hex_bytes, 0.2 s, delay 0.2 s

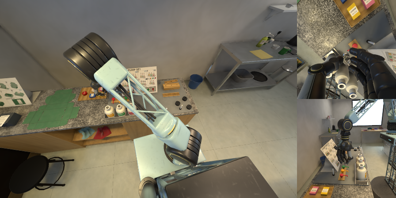R -418 719 586, 2 100 3, 54 -4 84, 19, tips 0 -21 175, 30 17 178, 0 21 178, -30 17 177. Base. Camera 940, 0 81 58, 100 0 0

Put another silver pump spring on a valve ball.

7077117D480A7E791CF92800800800800800800800800800800800800800800800
